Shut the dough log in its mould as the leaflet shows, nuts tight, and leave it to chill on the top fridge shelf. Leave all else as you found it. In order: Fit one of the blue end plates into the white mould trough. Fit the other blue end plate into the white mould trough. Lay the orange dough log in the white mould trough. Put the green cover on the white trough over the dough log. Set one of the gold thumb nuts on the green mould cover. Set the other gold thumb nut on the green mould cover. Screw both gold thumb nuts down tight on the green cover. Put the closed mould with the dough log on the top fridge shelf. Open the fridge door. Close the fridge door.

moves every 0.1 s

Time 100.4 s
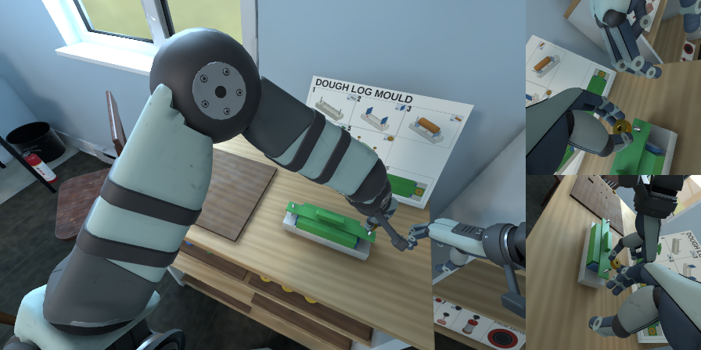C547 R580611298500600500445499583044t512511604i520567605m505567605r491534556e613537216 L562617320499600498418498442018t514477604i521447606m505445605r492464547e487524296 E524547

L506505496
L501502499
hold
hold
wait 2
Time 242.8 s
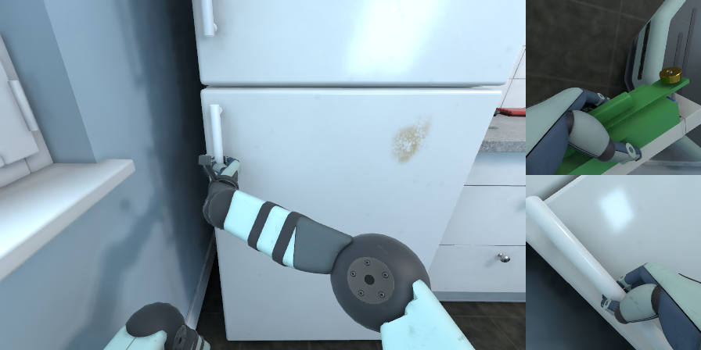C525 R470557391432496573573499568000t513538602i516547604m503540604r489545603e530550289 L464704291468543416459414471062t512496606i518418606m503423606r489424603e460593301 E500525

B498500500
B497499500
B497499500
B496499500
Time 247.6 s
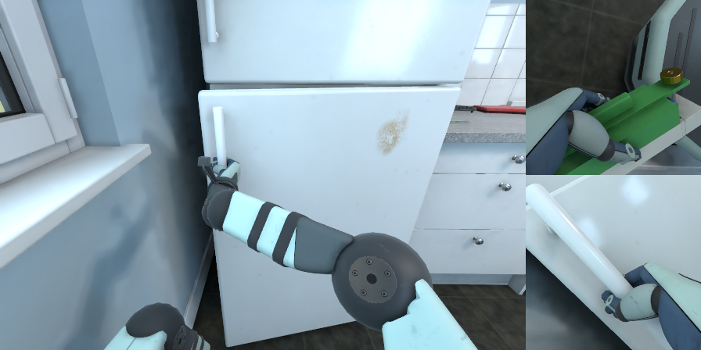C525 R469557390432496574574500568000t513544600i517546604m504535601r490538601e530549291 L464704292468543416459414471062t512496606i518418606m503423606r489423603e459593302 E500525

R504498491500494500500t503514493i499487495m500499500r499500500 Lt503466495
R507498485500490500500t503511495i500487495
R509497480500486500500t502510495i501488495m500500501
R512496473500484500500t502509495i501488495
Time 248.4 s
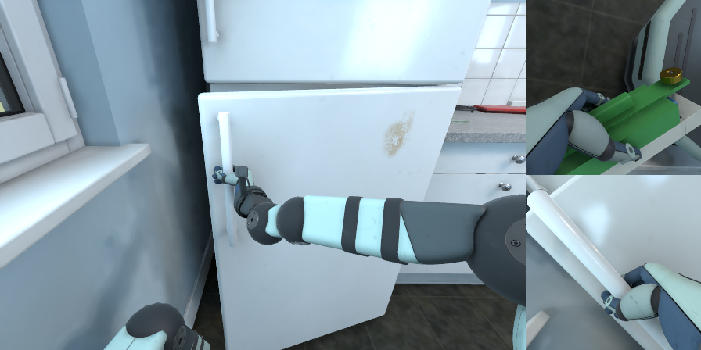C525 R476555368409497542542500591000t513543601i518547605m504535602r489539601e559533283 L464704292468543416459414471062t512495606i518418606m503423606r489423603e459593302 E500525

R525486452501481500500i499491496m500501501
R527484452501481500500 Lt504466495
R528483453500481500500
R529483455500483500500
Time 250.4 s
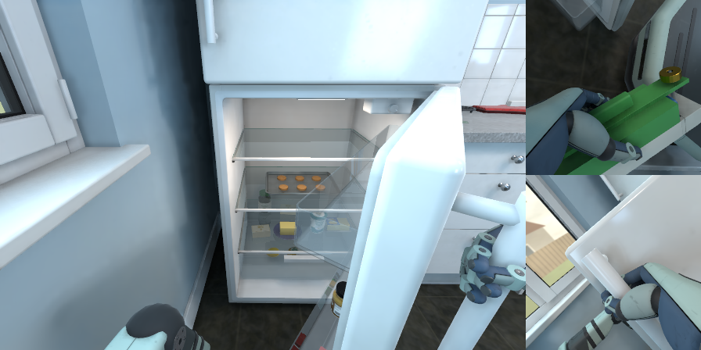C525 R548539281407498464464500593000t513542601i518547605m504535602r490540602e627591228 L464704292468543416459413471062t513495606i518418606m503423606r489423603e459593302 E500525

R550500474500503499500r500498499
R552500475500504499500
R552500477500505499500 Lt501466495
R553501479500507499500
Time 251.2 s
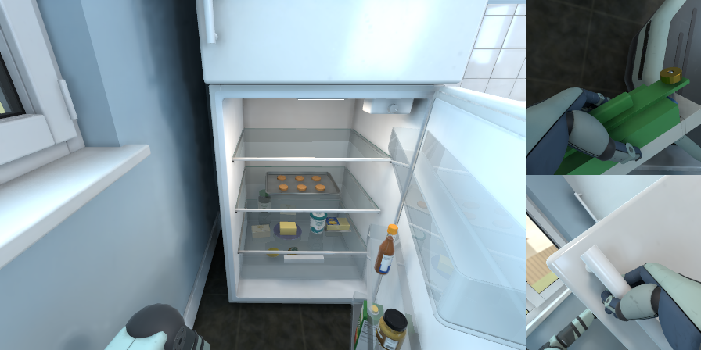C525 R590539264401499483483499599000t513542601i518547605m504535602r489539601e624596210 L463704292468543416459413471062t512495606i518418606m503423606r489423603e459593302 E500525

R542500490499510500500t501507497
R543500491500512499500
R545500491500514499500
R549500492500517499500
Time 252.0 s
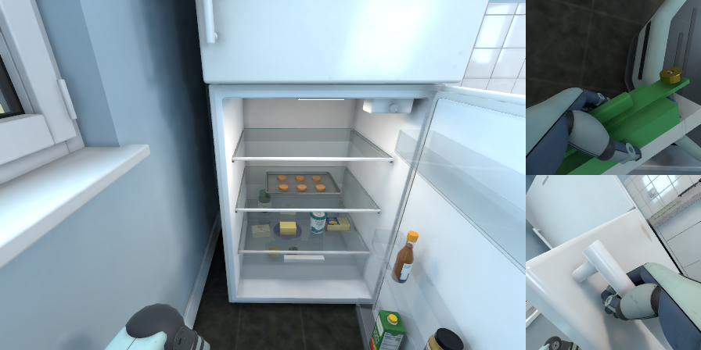C525 R627540260402501522522500598000t513543601i518547605m504535602r489539601e614571190 L463704292468543416459413471062t512495606i518418606m503423606r489423603e458593302 E500525

R508499496501505501500
R503499496
R500499496500501500500t501507497
hold
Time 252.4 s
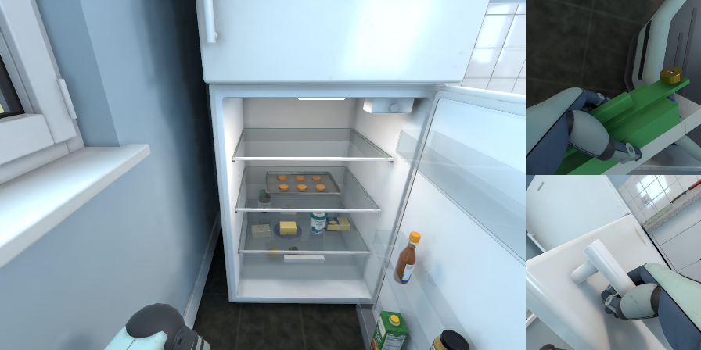C525 R629540260403501526526500597000t513543601i518548606m504536602r489539602e614570190 L463704292468543416459413471062t512495606i518418606m503423606r489423603e458593302 E500525

Rt500499501i499494498m500502502r501500500
R499499498500500500500t499494502i499497499m500504502
Ri500497499r500501500 Lt503466495
Rt499495501i500497499
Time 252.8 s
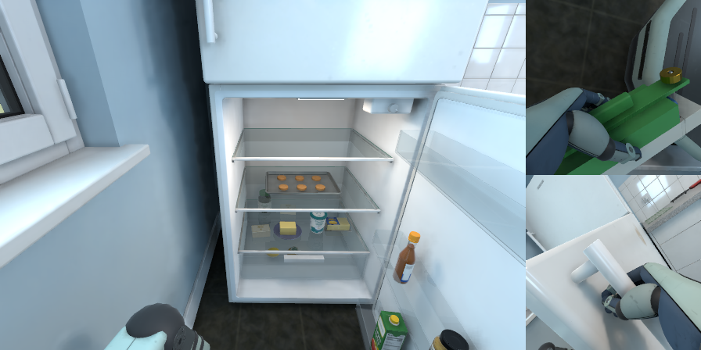C525 R629540260403502525525500597000t514541602i518549606m504536603r490540602e614570190 L463704292468543416459413471062t512495606i518418606m503423606r489423603e458593302 E500525

hold
hold
R499499498500500500500
hold
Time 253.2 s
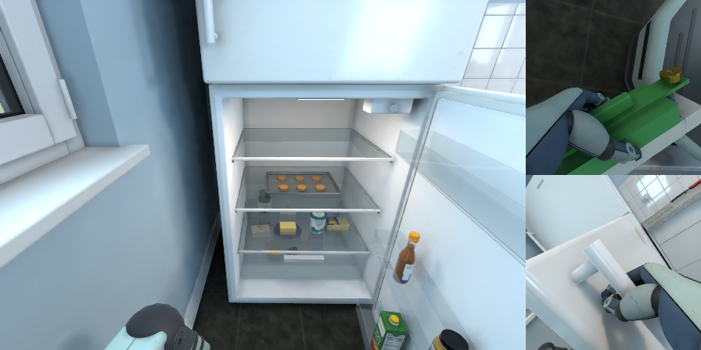C525 R629540260403502525525500597000t514541602i518548606m504537603r489541602e614569190 L463704292468543416459413471062t513495606i518418606m503423606r489423603e458593302 E500525

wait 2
Rt499495502i499498500m499504502r500501500
R499499497501501501500t498484503i500508501m499510503r499509502
Rt498468504i501522501m499532504r499528502
Rt498463502i501526500m500539502r499535500
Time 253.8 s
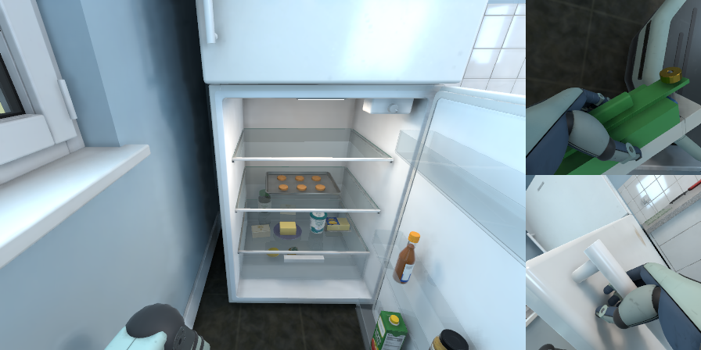C525 R629540260403501526526500597028t512519606i519563607m503558607r488559604e614570190 L463704292468543416459413471062t513495606i518418606m503423606r489423603e458593302 E500525

Ri499522498m501527499r501526498
R498499499500500501500t501486498i499511498m501514497
Rt501494499i499504499r501504499
R499499498t501497499m500502500
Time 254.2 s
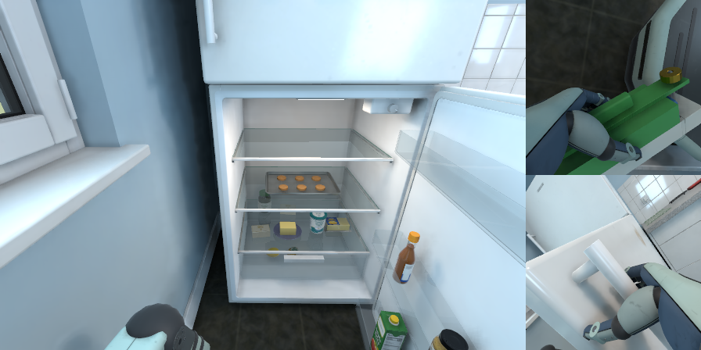C525 R629540260403500526526500597066t513500605i518579605m504578605r489578602e614571190 L463704292468543416459413471062t513495606i518418606m503423606r489423603e458593302 E500525

R503499498t500499500r500501500
R508499496
R514500494t500501500
R519500492500501500500
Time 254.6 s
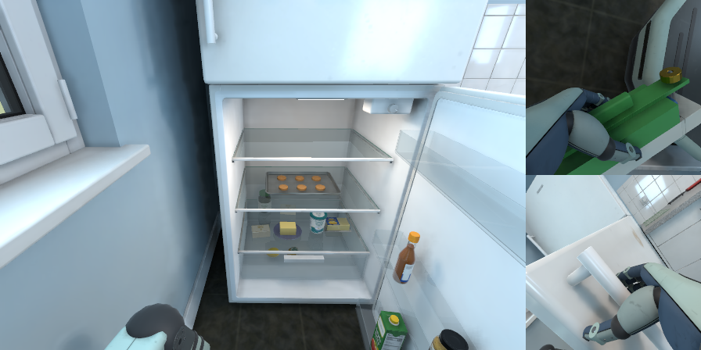C525 R634540258404500526526500596066t513500604i518579605m504579606r489579602e614568191 L463704292468543416459413471062t513495606i518418606m503423606r489423603e458593302 E500525

R523500492500502500500
R526501491500504500500
R534505490500508500500
R540507489500512500500
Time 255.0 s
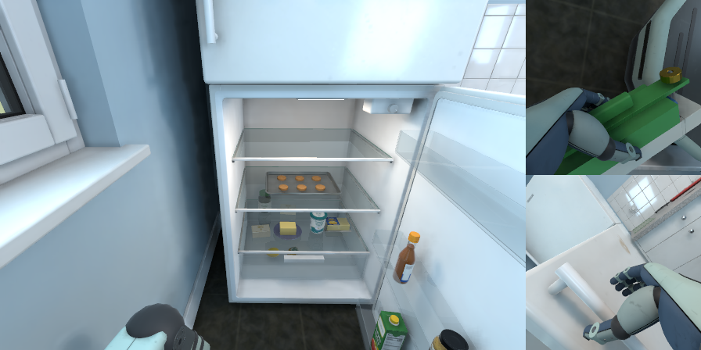C525 R648541255406500535535500594066t513500604i518579605m504578606r489579602e615562195 L463704292468543416459413471062t513495606i518418606m503423606r489423603e458593302 E500525

R535506491500511500500
R525504494501508500500
R513502497
R503500498500501500500
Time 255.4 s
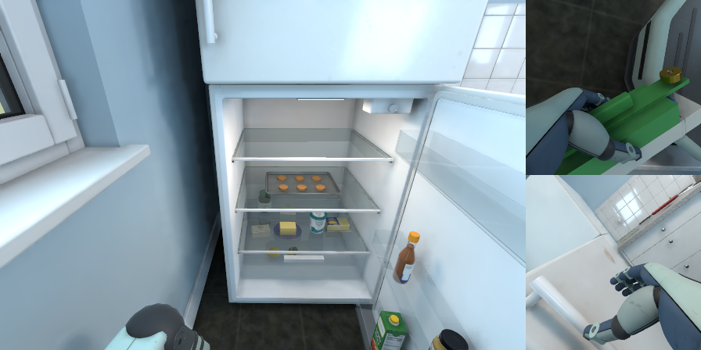C525 R657543253410500544544500590066t513500604i518579605m504578606r489579602e617562200 L463704292468543416459413471062t513495606i518418606m503423606r489423603e458593302 E500525

hold
hold
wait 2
R498499499
hold
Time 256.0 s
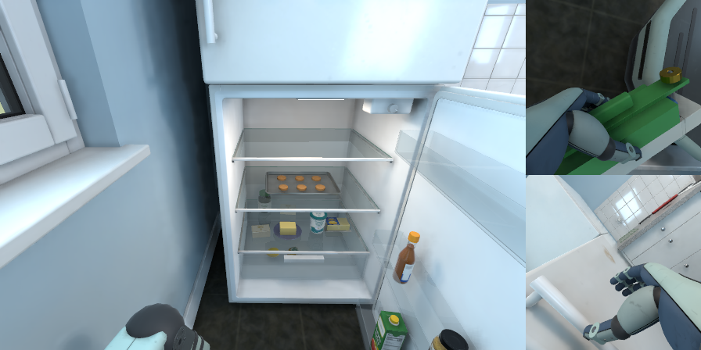C525 R657543253410500544544500590066t513500604i518579605m504578606r489579602e617562200 L463704292468543416459413471062t513495606i518418606m503423606r489423603e458593302 E500525

R498499499
hold
hold
hold
B503501495
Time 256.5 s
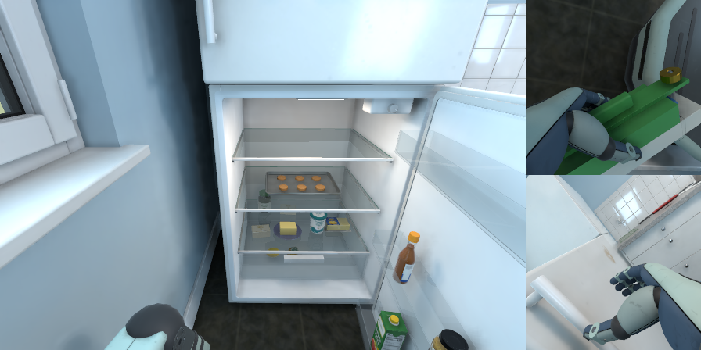C525 R657543254410500544544500590066t513500604i518579605m504578606r489579602e617562200 L463704292468543416459413471062t513495606i518418606m503423606r489423603e458593302 E500525

B513505481
B527511463
B538515449
B544516442
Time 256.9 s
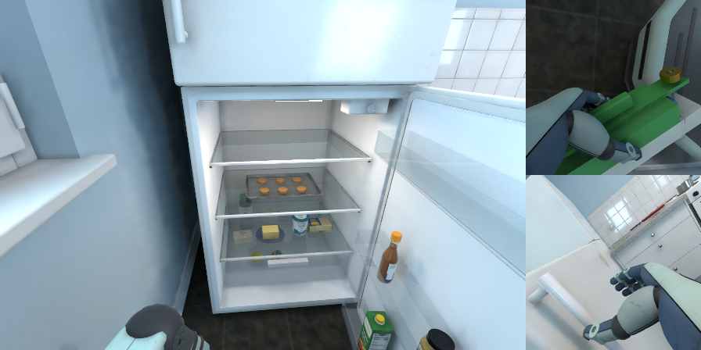C525 R657543254410500544544500590066t513500604i518579605m504578606r489579602e618562200 L463704292468543416459414471062t513495606i518418606m503423606r489423603e458594299 E500525

B543515443
B536513451
B524510466
B510504485
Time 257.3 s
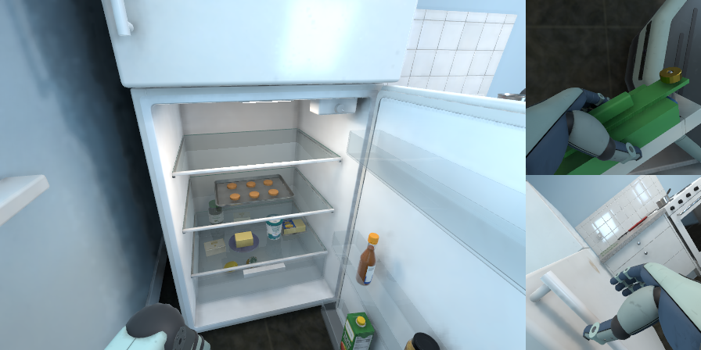C525 R657543253410500544544500590066t513500604i518579605m504578606r489579602e617561198 L464704292468543416459413471062t513495606i518418606m503423606r489423603e459593301 E500525

B502501497
B500500499
B502501497
R498499501500500500500 B503501496
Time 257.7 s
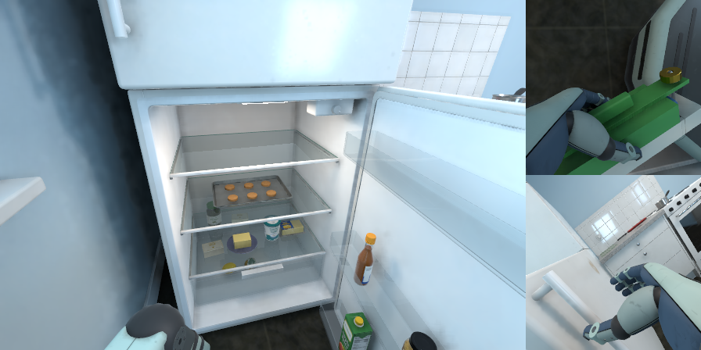C525 R657543254410500544544500590066t513500604i518579605m504578606r489579602e617562200 L463704292468543416459413471062t513495606i518418606m503423606r489423603e458593302 E500525

B504502495
B505502493
B506503492
B507503491
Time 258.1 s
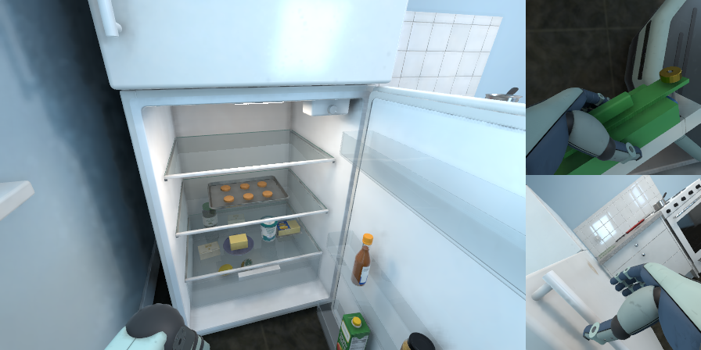C525 R657543253410500544544500590066t513500604i518579605m504578606r489579602e617562199 L463704292468543416459413471062t513495606i518418606m503423606r489423603e458593302 E500525

B508503490
B508503489
R499499499 B508503488
B509504487
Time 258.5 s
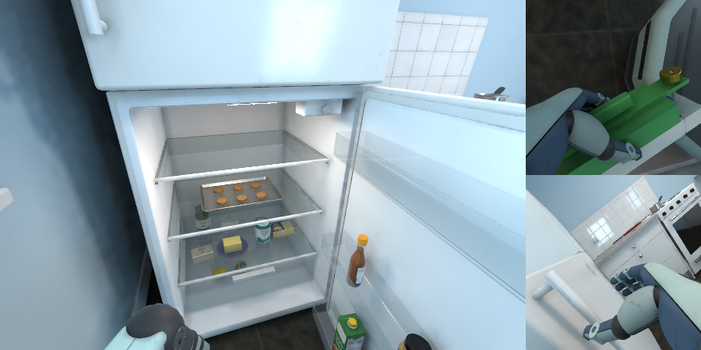C525 R657543254410500544544500590066t513500604i518579605m504578606r489579602e617562200 L463704292468543416459413471062t513495606i518418606m503423606r489423603e458593302 E500525

Lr499507500 B510504487
B510504487
B510504486
B510504486
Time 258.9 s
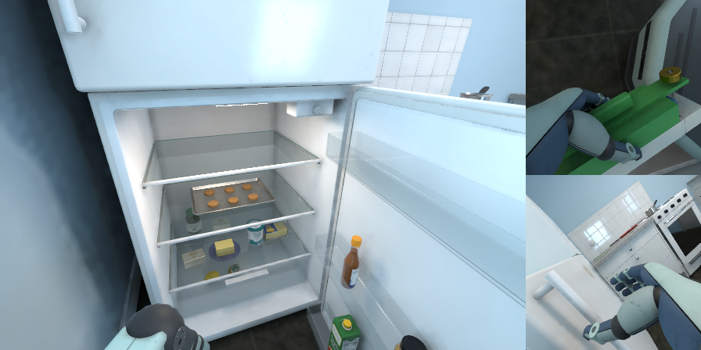C525 R657543253410500544544500590066t513500604i518579605m504578606r489579602e617562199 L463704292468543416459413471062t513495606i518418606m503423606r488423603e458593302 E500525

B510504486
B510504487
B509504487
B509504487
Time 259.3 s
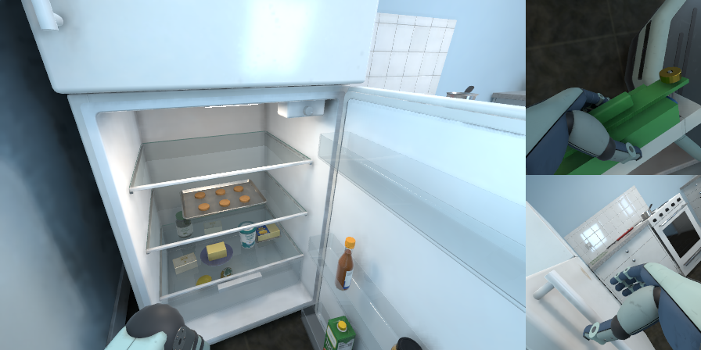C525 R657543253410500544544500590066t513500604i518579605m504578606r489579602e617562199 L463704292468543416459413471062t513495606i518418606m503423606r488423603e458593302 E500525

B509504487
B509504488
B508503489
B507503490
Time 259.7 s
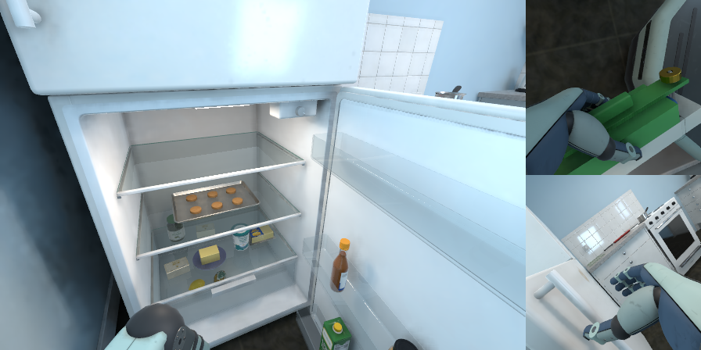C525 R657543253410500544544500590066t513500604i518579605m504578606r489579602e617562199 L463704292468543416459413471062t513495606i518418606m503423606r488423603e458593302 E500525

B507503491
B506503492
B505502493
B504501494
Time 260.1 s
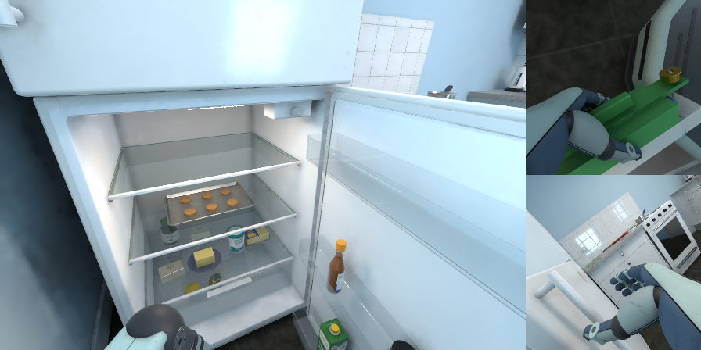C525 R657543253410500544544500590066t513500604i518579605m504578606r489579602e617562199 L463704292468543416459414471062t513495606i518418606m503423606r488423603e458593302 E500525

B503501495
Lt501466495i500515502r501507500 B503501497
B502501498
hold
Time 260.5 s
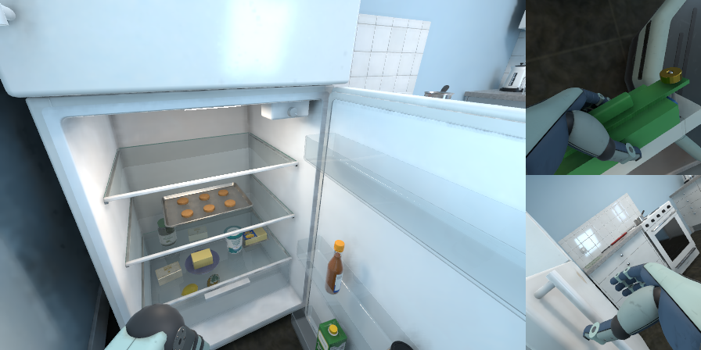C525 R657543253410500544544500590066t513500604i518579605m504578606r489579602e617562199 L463704292468543416459413471062t512495606i518418606m503423606r489423603e458593302 E500525

hold
hold
B501500499
B501501498
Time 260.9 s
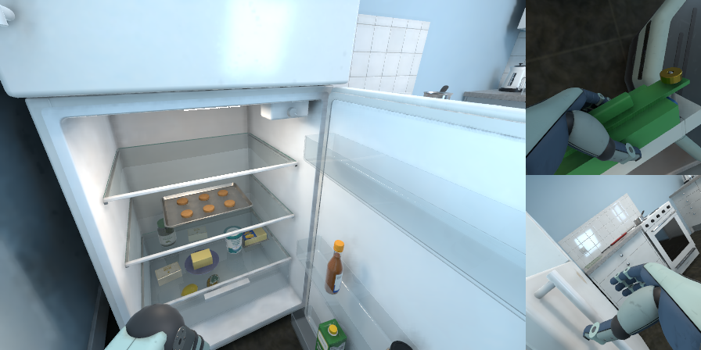C525 R657543253410500544544500590066t513500604i518579605m504578606r489579602e617562199 L463704292468543416459413471062t512495606i518418606m503423606r489423603e458593302 E500525

B502501497
B502501497
B502501497
B502501497
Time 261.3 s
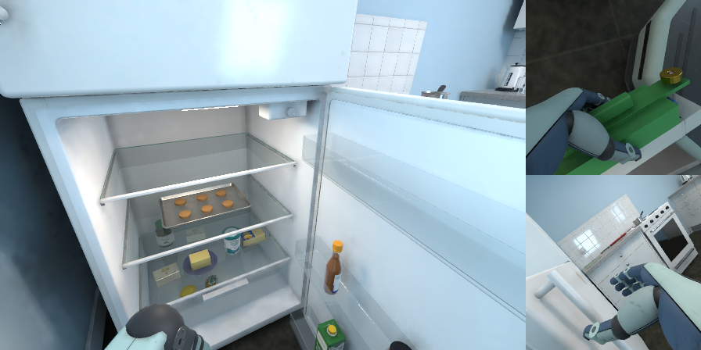C525 R657543254410500544544500590066t513500604i518579605m504578606r489579602e617562199 L463704292468543416459413471062t512495606i518418606m503423606r489423603e458593302 E500525

B503501496
B503501496
B504501495
B504502495
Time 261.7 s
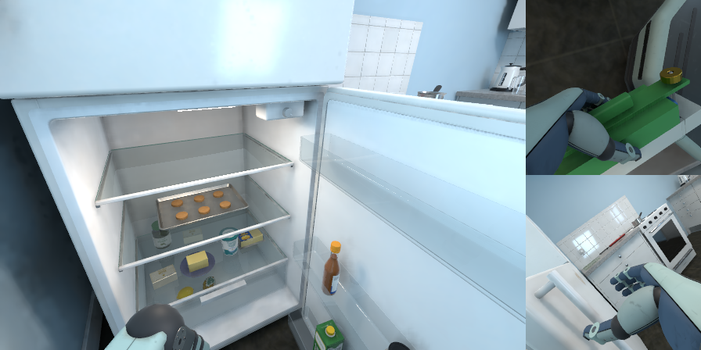C525 R657543254410500544544500590066t513500604i518579605m504578606r489579602e617562199 L463704292468543416459413471062t512495606i518418606m503423606r489423603e458593302 E500525

B504502495
B504502495
B504501494
Lt503466495 B504502493
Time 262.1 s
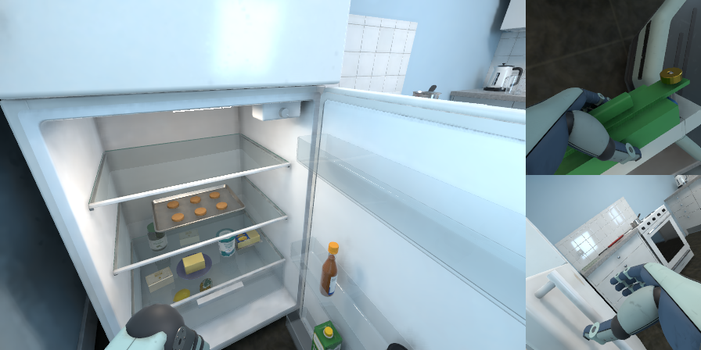C525 R657543253410500544544500590066t513500604i518579605m504578606r489579602e617562199 L463704292468543416459413471062t512495606i518418606m503423606r489423603e458593302 E500525

B505502493
B505502494
B505502494
B505502493
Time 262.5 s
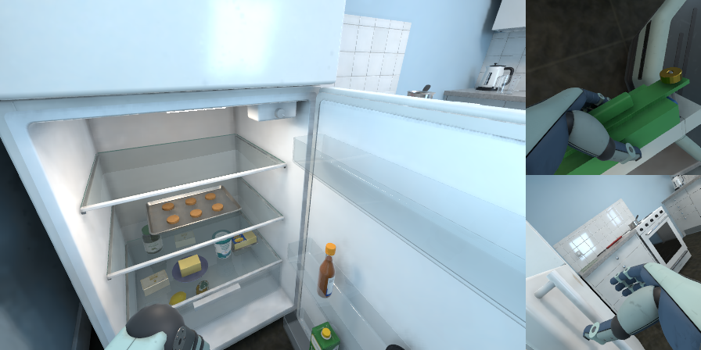C525 R657543254410500544544500590066t513500604i518579605m504578606r489579602e617562199 L463704292468543416459413471062t512495606i518418606m503423606r489423603e458593302 E500525

B505502493
B505502493
B505502493
B505502493
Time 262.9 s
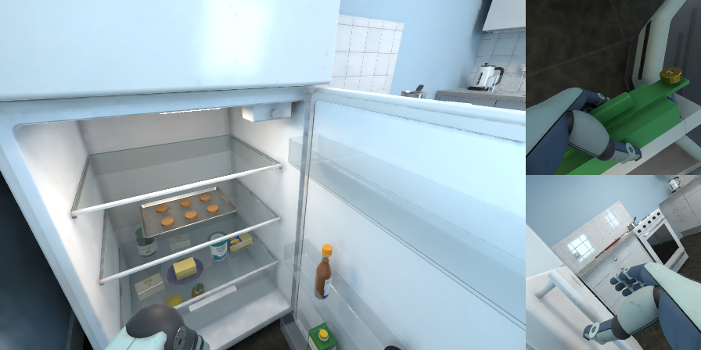C525 R657543253410500544544500590066t513500604i518579605m504578606r489579602e617562199 L463704292468543416459413471062t512495606i518418606m503423606r489423603e458593302 E500525

B505502493
B505502493
B505502493
B505502493
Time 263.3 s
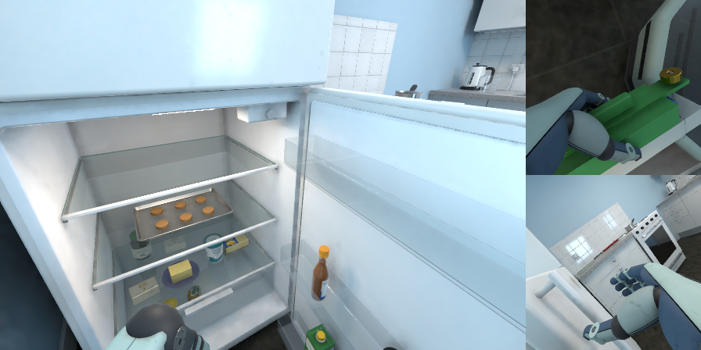C525 R657543253410500544544500590066t513500604i518579605m504578606r489579602e617562199 L463704292468543416459413471062t512495606i518418606m503423606r489423603e458593302 E500525

B505502493
B504502494
B504502494
B504502494
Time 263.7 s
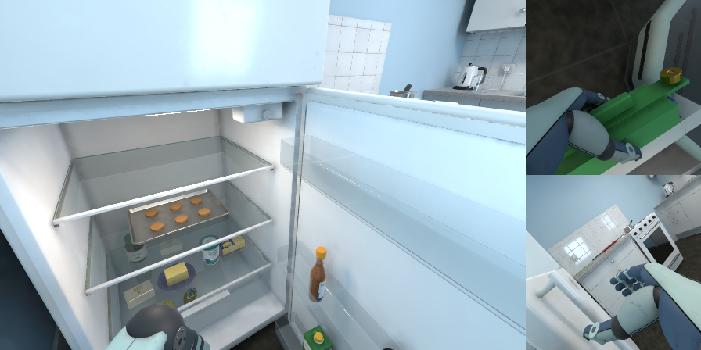C525 R657543253410500544544500590066t513500604i518579605m504578606r489579602e617562199 L463704292468543416459413471062t512495606i518418606m503423606r489423603e458593302 E500525

B504502494
B504502495
B504501495
B504501496
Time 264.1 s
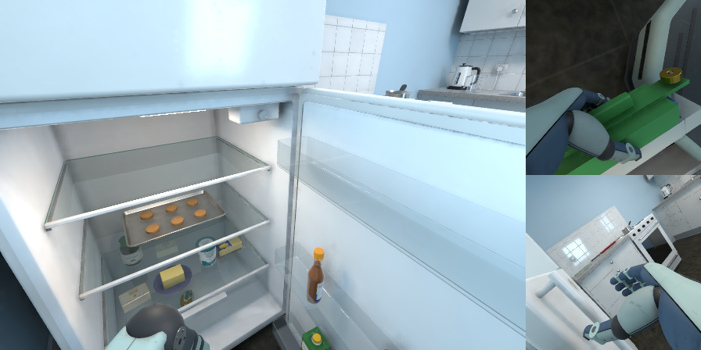C525 R657543253410500544544500590066t513500604i518579605m504578606r489579602e617562199 L463704292468543416459414471062t512495606i518418606m503423606r489423603e458593302 E500525

B503501496
B502502496
B502501496
B502501497
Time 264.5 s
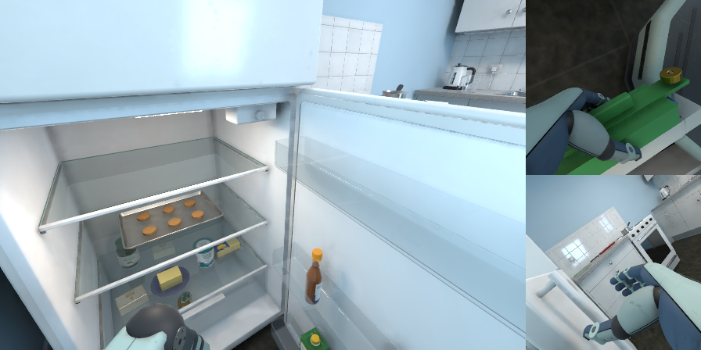C525 R657543253410500544544500590066t513500604i518579605m504578606r489579602e617562199 L464704292468543416459414471062t512495606i518418606m503423606r489423603e458593302 E500525

B502501498
B502501498
hold
Lt504466495 B501500499
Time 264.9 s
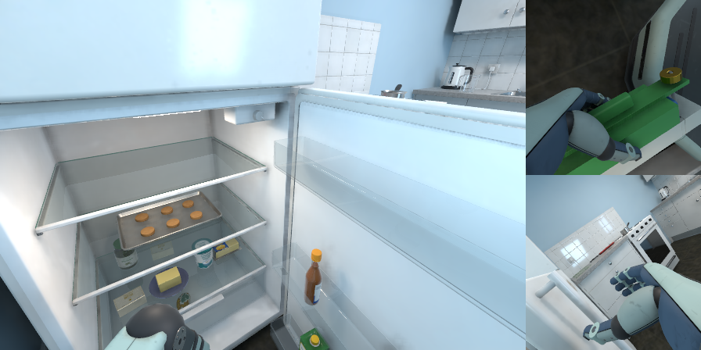C525 R657543253410500544544500590066t513500604i518579605m504578606r489579602e617562199 L463704292468543416459413471062t512495606i518418606m503423606r489423603e458593302 E500525

hold
B502501497
B510504486
B522509469
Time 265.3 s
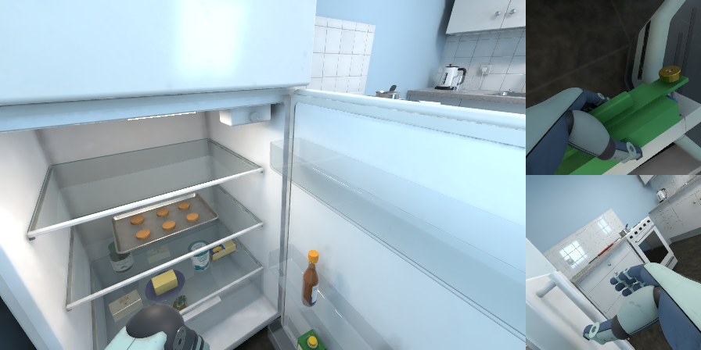C525 R657543254410500544544500590066t513500604i518579605m504578606r489579602e616562200 L463703293468543416459413471062t514495606i518418606m503423606r489423603e458594303 E500525

B532512457
B533513456
B524509468
B511504485
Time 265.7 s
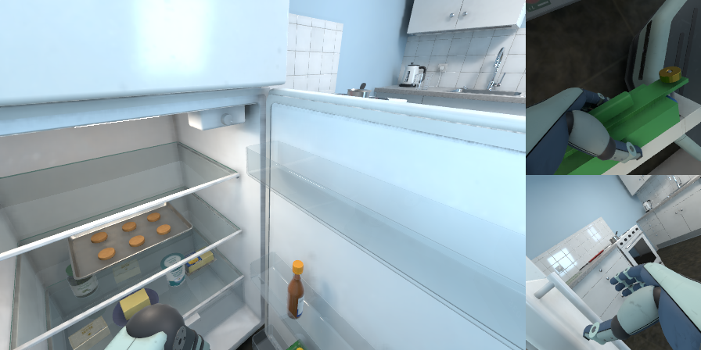C525 R657543253410500544544500590066t513500604i518579605m504578606r489579602e618562198 L464704292468543416459413471062t514495606i518418606m503423606r489423603e459593300 E500525

hold
Lt501466495
hold
hold
